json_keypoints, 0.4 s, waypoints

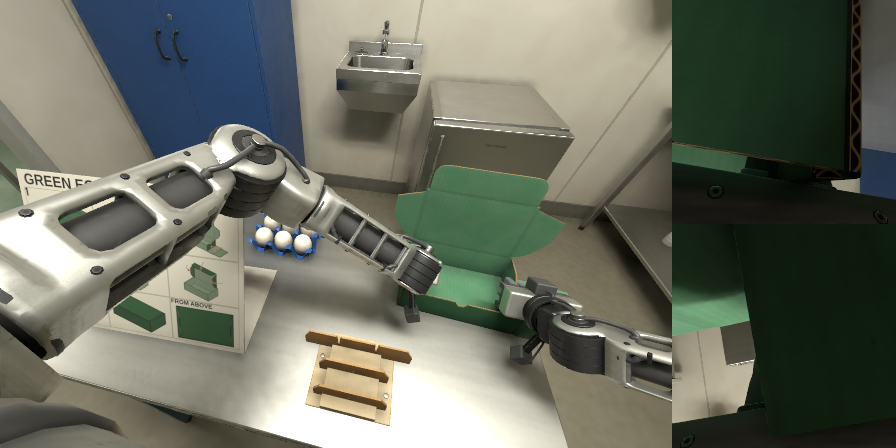R 519 -249 40, 83 3 -56, -3 100 0, 2. L 522 -28 25, 65 0 -76, 1 100 1, 9. Base. Head 16 45. Camera 114 23 529, 68 19 -70, 27 -96 0
{"right": {"points": [420.0, -252.8, 106.7, 519.7, -260.5, 39.6, 519.0, -238.4, 39.6]}, "left": {"points": [444.4, -28.6, 116.4, 522.3, -13.4, 25.3, 522.1, -42.7, 24.9]}, "base": [0.0, 0.0, 0.000], "head": [0.276, 0.783]}

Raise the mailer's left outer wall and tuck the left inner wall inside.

{"right": {"points": [422.3, -253.1, 104.8, 522.3, -269.7, 37.6, 521.1, -229.7, 37.7]}, "left": {"points": [446.3, -28.0, 101.3, 524.2, -17.4, 10.1, 524.1, -37.4, 9.9]}, "base": [0.1, 0.0, 0.000]}
